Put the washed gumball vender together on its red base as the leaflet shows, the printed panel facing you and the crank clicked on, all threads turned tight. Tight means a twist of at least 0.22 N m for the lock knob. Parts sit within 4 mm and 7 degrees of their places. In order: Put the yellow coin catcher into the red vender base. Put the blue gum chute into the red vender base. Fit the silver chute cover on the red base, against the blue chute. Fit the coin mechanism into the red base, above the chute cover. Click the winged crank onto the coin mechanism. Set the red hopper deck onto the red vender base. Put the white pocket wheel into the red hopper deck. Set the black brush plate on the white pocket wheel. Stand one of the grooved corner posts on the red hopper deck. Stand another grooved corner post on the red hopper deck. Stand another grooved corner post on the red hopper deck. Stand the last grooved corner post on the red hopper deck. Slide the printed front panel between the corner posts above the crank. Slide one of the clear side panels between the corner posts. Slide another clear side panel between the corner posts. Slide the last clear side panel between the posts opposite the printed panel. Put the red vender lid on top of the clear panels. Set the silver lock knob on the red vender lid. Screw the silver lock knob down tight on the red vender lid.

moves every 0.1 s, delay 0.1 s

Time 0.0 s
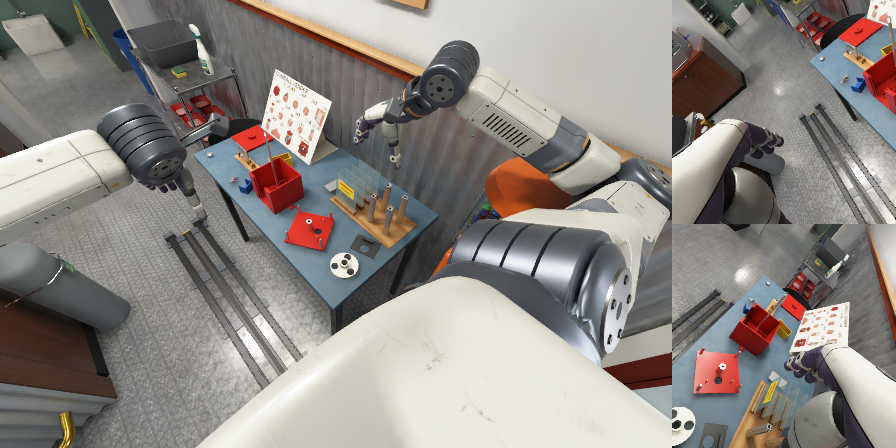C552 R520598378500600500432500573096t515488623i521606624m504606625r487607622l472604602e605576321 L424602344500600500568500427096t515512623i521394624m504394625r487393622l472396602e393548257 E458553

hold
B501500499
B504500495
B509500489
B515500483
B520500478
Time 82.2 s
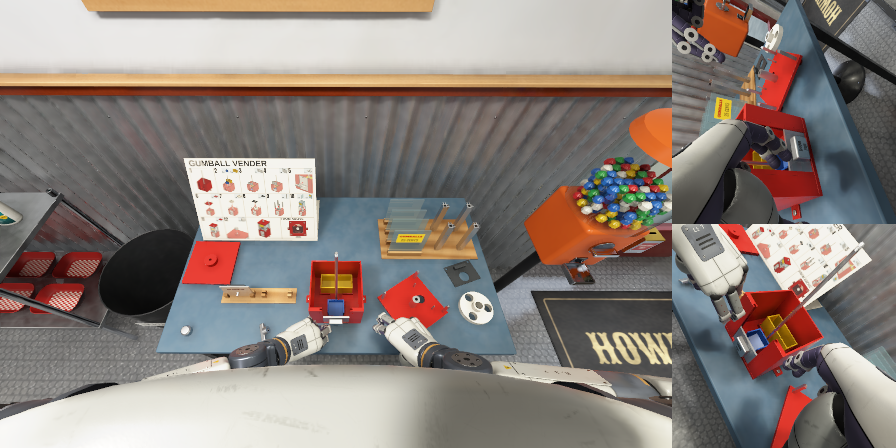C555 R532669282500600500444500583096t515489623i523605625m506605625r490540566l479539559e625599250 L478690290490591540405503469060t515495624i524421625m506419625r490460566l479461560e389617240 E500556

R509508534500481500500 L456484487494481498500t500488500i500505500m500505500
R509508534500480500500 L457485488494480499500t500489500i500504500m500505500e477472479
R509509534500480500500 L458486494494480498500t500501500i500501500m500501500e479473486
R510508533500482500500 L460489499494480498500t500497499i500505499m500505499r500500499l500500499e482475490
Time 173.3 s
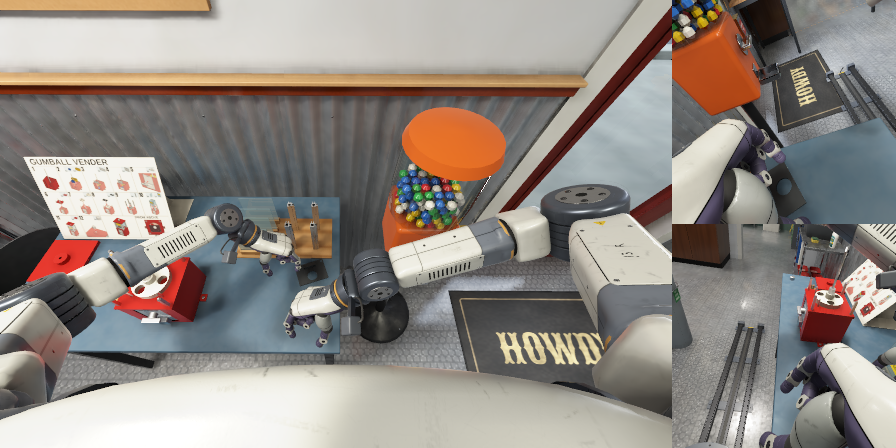C555 R483653283486589456404499527028t515517625i515576626m507543574r490540566l479539560e591585311 L463679333506597476402501480040t515491624i515415625m506457575r490460566l478461559e391605281 E500556

L523545535508493503500
L522543534507493502500
L518537528506494502500
L513528522505496501500
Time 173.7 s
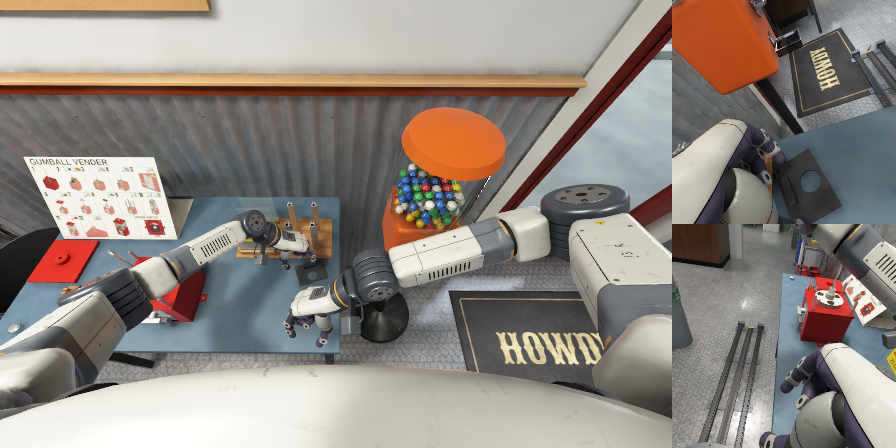C555 R483653283486589456404499527028t515517625i515576626m507543574r490540566l479539560e591585311 L471696347504599485404500471041t515491624i515415625m506457575r490460566l478461559e408613287 E500556

L507515513504498501500
L504506506
L500501501
hold
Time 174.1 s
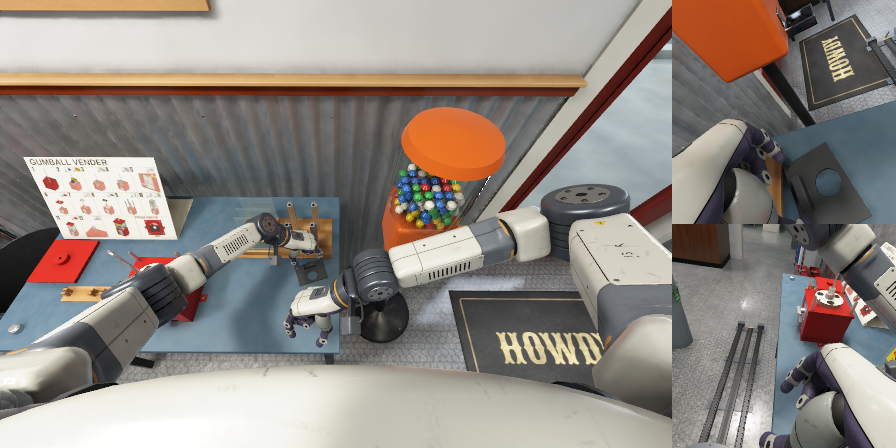C555 R483653283486589456404498527028t515517625i515576626m507543574r490540566l479539560e590585311 L474703353504599490405500468041t515491624i515415625m506457575r490460566l478461559e418615289 E500556

hold
L501505500
L501511500500499500500
L502518500
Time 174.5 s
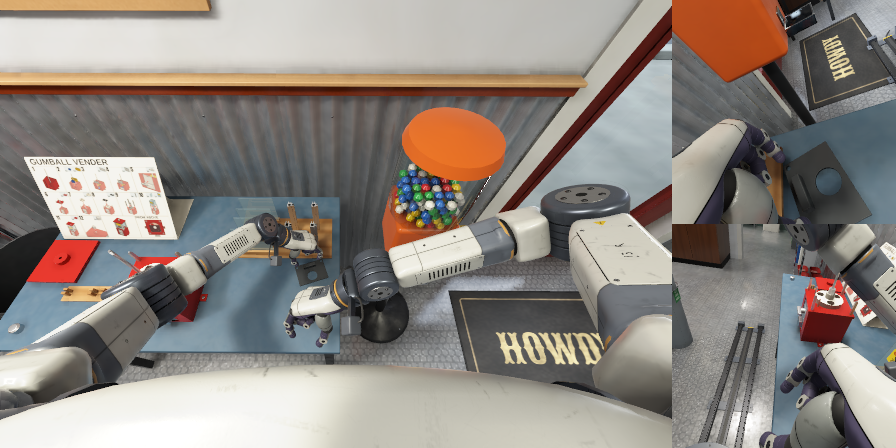C555 R483653283486589456404498527028t515517625i515576626m507543574r490540566l479539560e591585311 L474704353504599490405500468041t515491624i515415625m506457575r490460566l478461559e418615290 E500556

L500520500
L501518500
L500514500
L500508500
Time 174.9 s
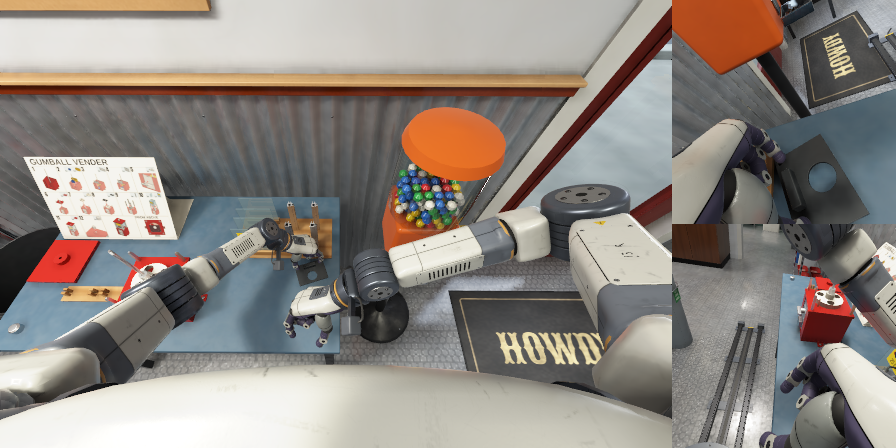C555 R483653283486589456404498527028t515517625i515576626m507543574r490540566l479539560e591585311 L475711353504599490406500467041t515491624i515415625m506457575r490460566l478461559e425617290 E500556

hold
hold
Lt500495500i500506500
hold
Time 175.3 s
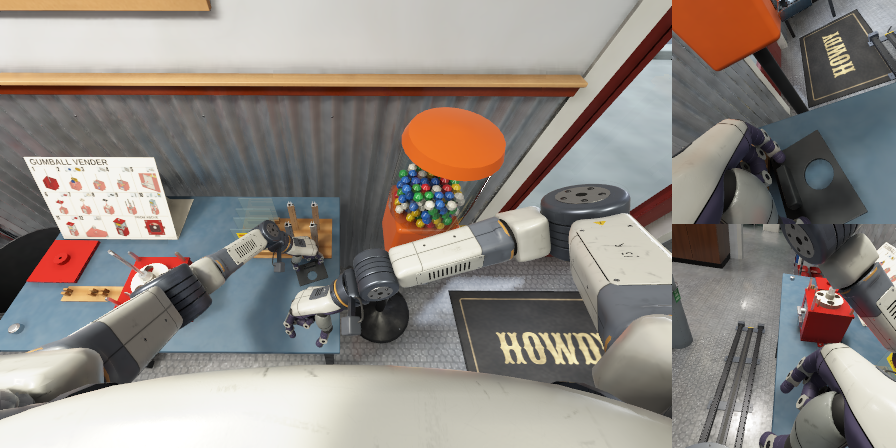C555 R483653283486589456404498527028t515517625i515576626m507543574r490540566l479539560e591585311 L475713353504599490406500467040t515491624i515415625m506457575r490460566l478461559e428617291 E500556

Li500505500
Lt500497500i500505500
Lt500497500i500505500
Lt500497500i500505500
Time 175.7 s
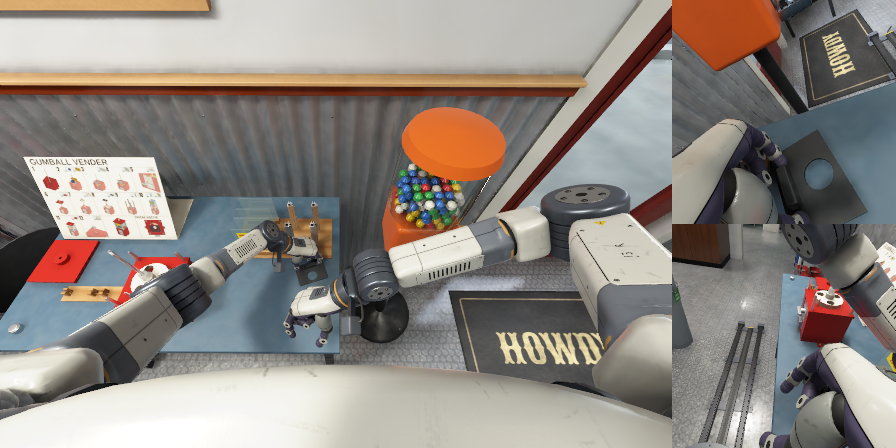C555 R483653283486589456404498527028t515517625i515576626m507543574r490540566l479539560e590585311 L475713353504599490406500467031t515486624i515423625m506457575r490460566l478461559e428617291 E500556

Lt500496500i500505500
Lt500496500i500504500
Lt500496500i500501500
Lt500496499i500504499m500500499
Lt501488498i501512498m500500497r500500498l501499498
Lt501482496i502520495r500500497
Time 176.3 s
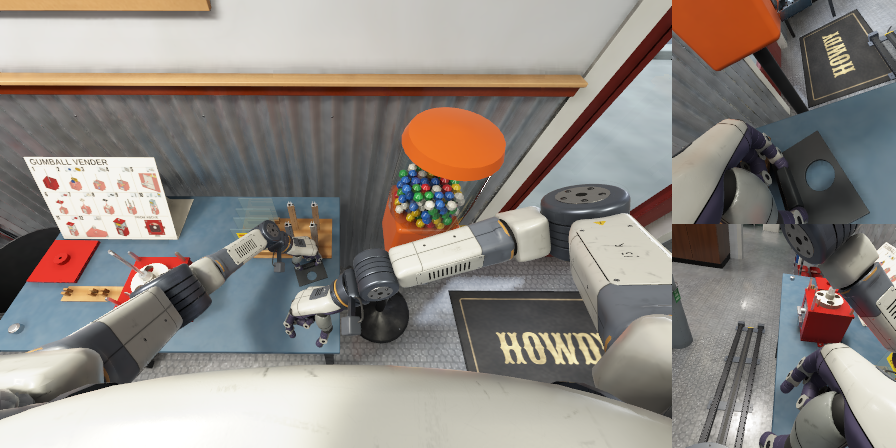C555 R483653283486589456404498527028t515517625i515576626m507543574r490540566l479539560e591585311 L475713353504599490406500467026t515482624i515426625m506457574r490460566l478461559e428617291 E500556

L500499500t501481496i502520495m501500497l501499497
L500494500t501480496i502520495m501500497r500500497
L499487500500499500500m500500497r500500497l501500498
L494480498500495500500t502480496m500500497l500500498e467495493
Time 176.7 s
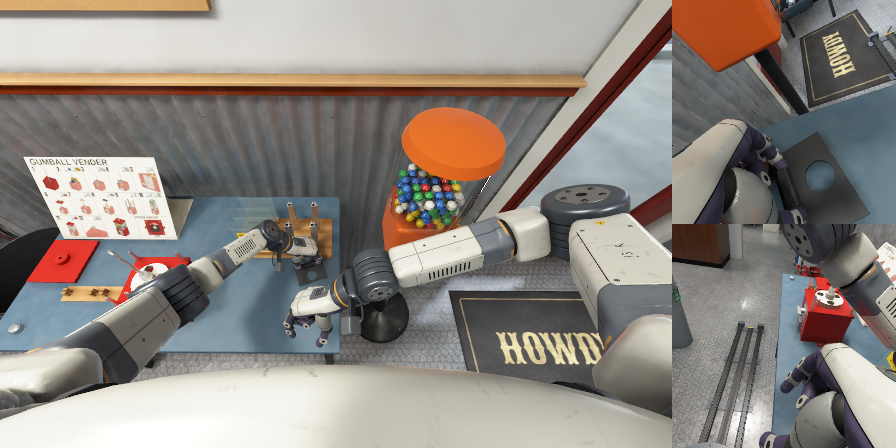C555 R483653283486589456404498527028t515517625i515576626m507543574r490540566l479539560e590585311 L475712353504599490406500467024t515481624i515428625m507457570r490460562l479460556e427617290 E500556

L487475496500490500500m500500497r500500497l500500498
L480474493500485500500
L476474492500481500500m500500497r500499497l500499498
L474474491500479500500
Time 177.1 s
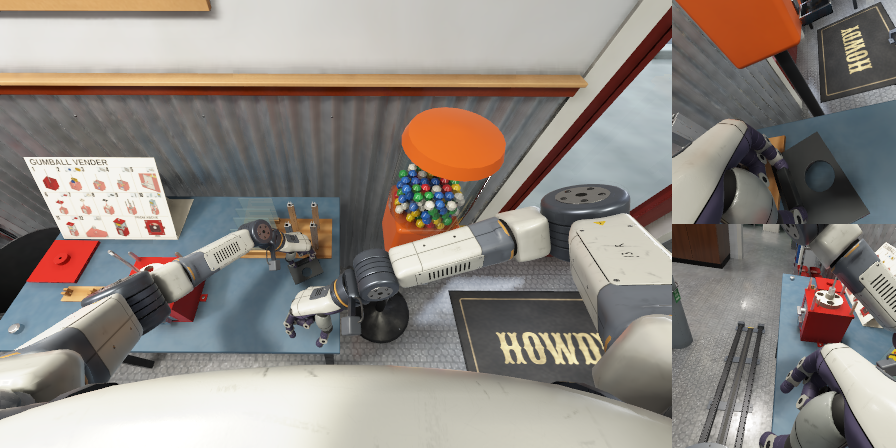C555 R483653283486589456404498527028t515517625i515576626m507543574r490540566l479539560e591585311 L470703351504600491411500454024t515482624i515428625m507457567r490460559l479460554e412615286 E500556

L473473490500478500500
L474473490499478499500m500499498r500499498l500499498
L474474490499478499500
L474474491499478499500
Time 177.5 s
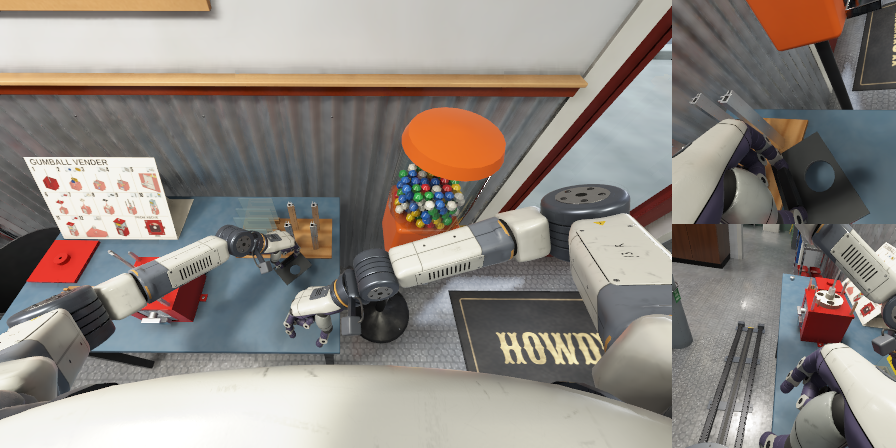C555 R483653283486589456404498527028t515517625i515576626m507543574r490540566l479539560e591585311 L459692347507599493428500430024t515482624i515428625m507456564r490458557l478459552e395610277 E500556

L473474491500478500500t501479496m500499499r499499499
L473474491500478500500
L473474491500477500500
L474474492500477500500
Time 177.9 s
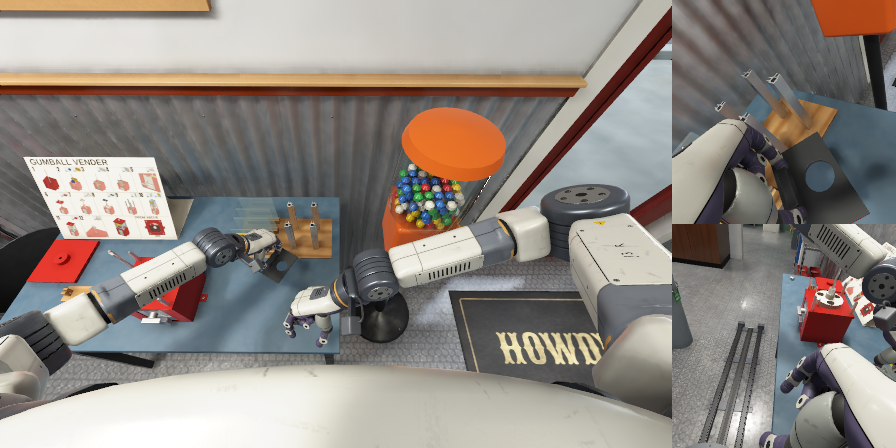C555 R483653283486589456404498527028t515517625i515576626m507543574r490540566l479539560e591585311 L449682344509599495451500413025t515481624i515428625m507455563r490458556l478458551e385607266 E500556

L473474492500478500500
L473474491500478500500
L473474491499478500500
L474474490499478500500
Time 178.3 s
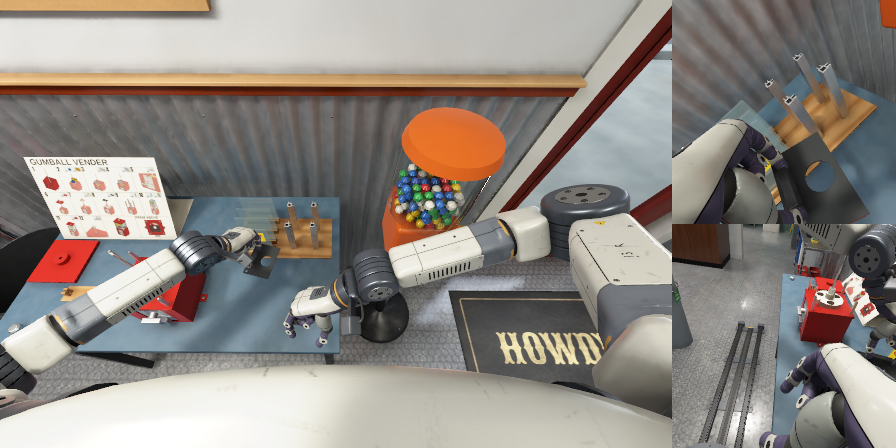C555 R483653283486589456404498527028t515517625i515576626m507543574r490540566l479539560e591585311 L439672340510599498479501402025t515481624i515428625m507455562r490457556l478458551e379605255 E500556

L473473491500478500500
L474474491500478500500
L474474491500478500500
L474474491499478500500
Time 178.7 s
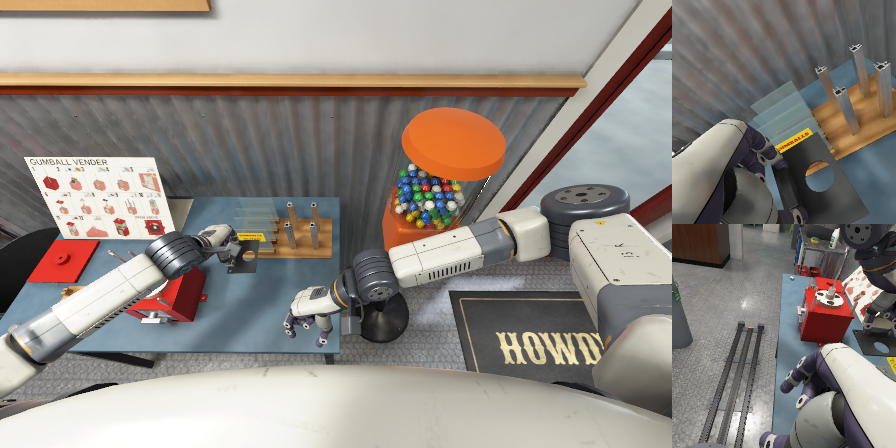C555 R483653283486589456404498527028t515517625i515576626m507543574r490540566l479539560e591585311 L429662337511599501509501400025t515481624i515428625m507455562r490457556l478458551e375602247 E500556

L474474491499478501500
L473474491500478501500
L474475491500479500500e491486494
L474475491500479500500
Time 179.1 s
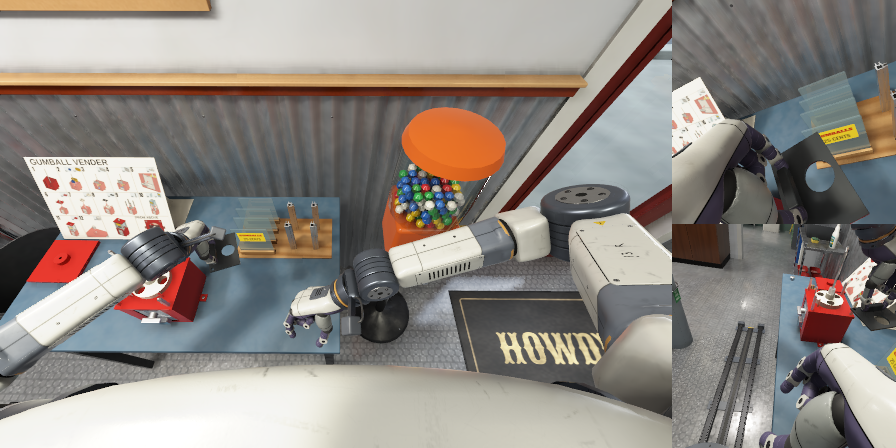C555 R483653283486589456404498527028t515517625i515576626m507543574r490540566l479539560e591585311 L419652333509599504537501407025t515481624i515428625m507455562r490457556l478458551e372598243 E500556

L474475491499478500500
L474477491499478500500
L474479491499479500500
L473481491500479501500
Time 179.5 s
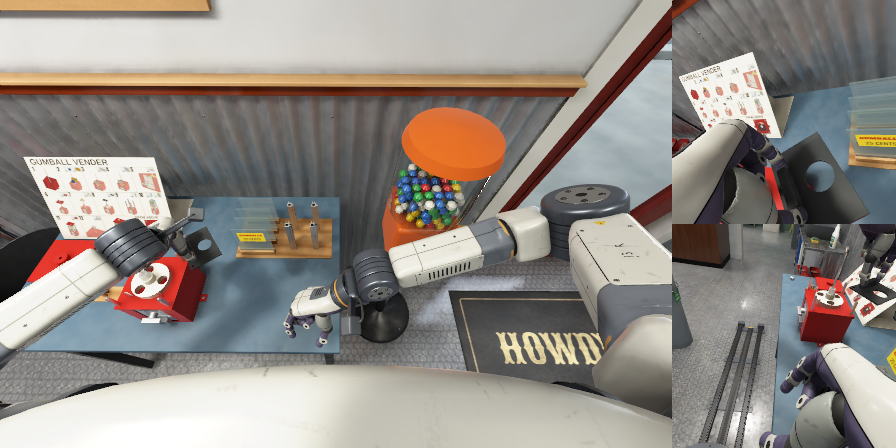C555 R483653283486589456404498527028t515517625i515576626m507543574r490540566l479539560e591585311 L408642330508599507562500422025t515481624i515428625m507455562r490457556l478458551e369593241 E500556

L473482491500478501500
L471482490499478500500
L467482489499478500500e493486496
L465485488499478500500e492483495
